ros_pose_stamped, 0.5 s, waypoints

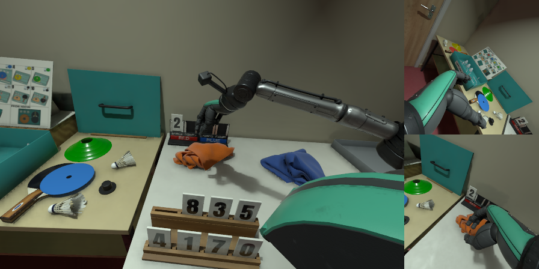R 471 -402 244, 16 31 -94, 85 -52 -2, 19, tips 15 30 125, 24 64 126, 6 64 125, -10 40 66, -21 39 60. L 456 353 319, 42 -88 -23, -89 -45 10, 96, tips 15 12 123, 21 -106 124, 4 -106 125, -13 -107 122, -28 -104 102. Base. Head -42 26. Camera 127 -65 519, 60 -61 -52, -67 -74 8
right_pose: {position: {x: 0.4710, y: -0.4020, z: 0.2443}, orientation: {x: -0.859, y: -0.480, z: -0.148, w: 0.095}}
right_gripper: {position: 0.0195}
right_thumb: {thumb_x: 0.0152, thumb_y: 0.0295, thumb_z: 0.1248}
right_index: {index_x: 0.0242, index_y: 0.0641, index_z: 0.1261}
right_middle: {middle_x: 0.0065, middle_y: 0.0638, middle_z: 0.1254}
right_ring: {ring_x: -0.0101, ring_y: 0.0401, ring_z: 0.0662}
right_little: {little_x: -0.0212, little_y: 0.0394, little_z: 0.0598}
left_pose: {position: {x: 0.4561, y: 0.3534, z: 0.3190}, orientation: {x: 0.682, y: -0.385, z: 0.508, w: 0.358}}
left_gripper: {position: 0.0960}
left_thumb: {thumb_x: 0.0150, thumb_y: 0.0120, thumb_z: 0.1231}
left_index: {index_x: 0.0211, index_y: -0.1056, index_z: 0.1242}
left_middle: {middle_x: 0.0040, middle_y: -0.1062, middle_z: 0.1253}
left_ring: {ring_x: -0.0126, ring_y: -0.1069, ring_z: 0.1215}
left_little: {little_x: -0.0282, little_y: -0.1044, little_z: 0.1022}
base: {forward: 0.0000, left: 0.0000, turn_left: 0.000}
head: {pan: -0.740, tilt: 0.449}

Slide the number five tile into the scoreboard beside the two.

right_pose: {position: {x: 0.4691, y: -0.4001, z: 0.2462}, orientation: {x: -0.859, y: -0.481, z: -0.149, w: 0.093}}
right_thumb: {thumb_x: 0.0152, thumb_y: 0.0302, thumb_z: 0.1248}
right_index: {index_x: 0.0242, index_y: 0.0637, index_z: 0.1260}
right_middle: {middle_x: 0.0065, middle_y: 0.0634, middle_z: 0.1254}
right_ring: {ring_x: -0.0103, ring_y: 0.0407, ring_z: 0.0654}
right_little: {little_x: -0.0208, little_y: 0.0394, little_z: 0.0599}
left_pose: {position: {x: 0.4542, y: 0.3556, z: 0.3191}, orientation: {x: 0.681, y: -0.385, z: 0.510, w: 0.358}}
base: {forward: -0.0748, left: 0.0709, turn_left: -0.134}
